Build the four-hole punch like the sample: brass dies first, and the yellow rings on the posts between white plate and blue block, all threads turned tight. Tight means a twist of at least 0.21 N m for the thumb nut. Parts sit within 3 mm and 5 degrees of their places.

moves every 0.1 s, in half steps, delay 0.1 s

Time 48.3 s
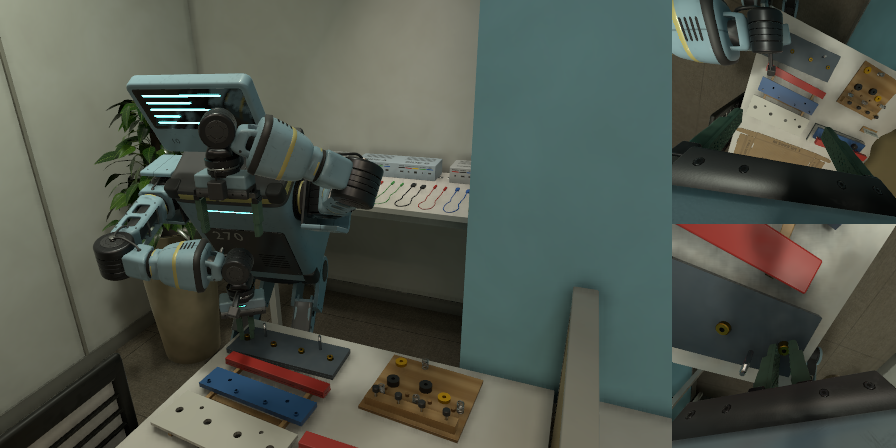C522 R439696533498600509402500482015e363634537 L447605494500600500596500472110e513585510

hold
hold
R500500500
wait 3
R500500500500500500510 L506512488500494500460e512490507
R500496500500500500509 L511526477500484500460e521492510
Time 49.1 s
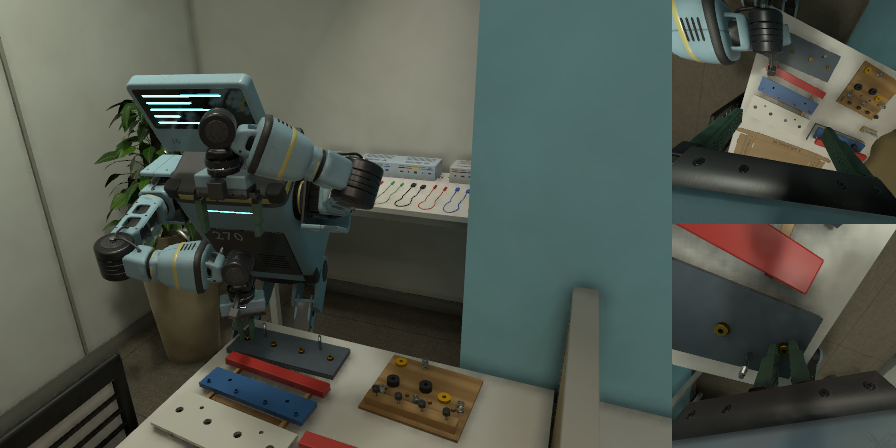C522 R439696533498600509402500482015e363635537 L447605494500600500596500473109e513585510

R500478500 L520546461500474500460e523508503
R500456498500500500526 L524564445500466500463
R496438491500498500500 L528570436500460500500
R489428480500494500500 L530572435500458500500
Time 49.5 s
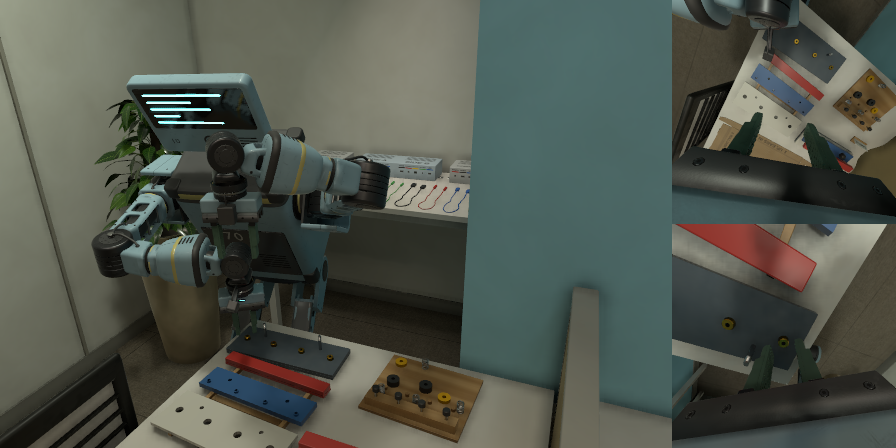C522 R439689532498600509402500481038e363632537 L451617484500600500600500494052e518587511

R474430459498482499500 L530574435500460500500
R461438439498472499500 L530574435500460500500
R455444428498468499500 L528574436500460498500
R454446427498468499500 L528572436498460499500e503524493
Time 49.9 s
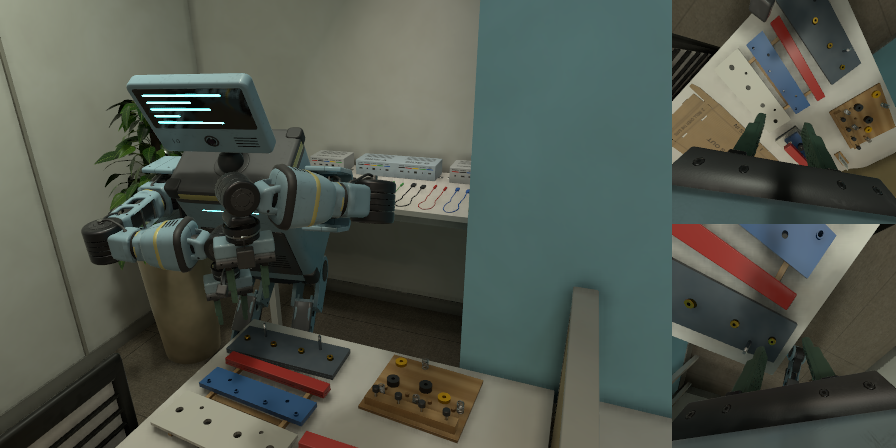C522 R433675522498600507406500467050e359624537 L458633470500600501597500525050e521596509

R454446427496468499500 L529572438498458500500
R454448425496468499500 L531570437498458500500
R456448424498468499500 L531574437500460500500
R454448425498468499500 L528574436500460500500
